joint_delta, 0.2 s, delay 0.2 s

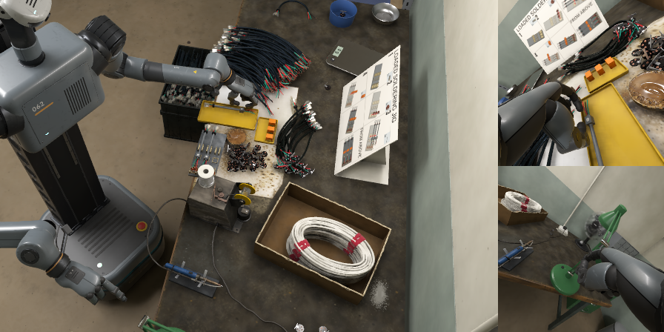R joints -6 64 -15 131 26 -49 41, 528 -266 955, 26 5 -96, 94 20 26, 0, tips 35 77 94, 30 110 120, 6 40 64, -13 37 60. L joints -29 15 29 112 18 -58 14, 300 583 781, -1 0 -100, -77 -64 1, 10, tips 17 -28 107, 26 -65 109, 6 -44 75, -13 -40 66. Torso joints 678. Base. Camera 1079 -409 2322, -32 44 -84, 76 64 4

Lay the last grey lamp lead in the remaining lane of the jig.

Rt500500500i500500499m500500500r500500500 L513483492477467516517501t500501500i500500500m500500500r500500500
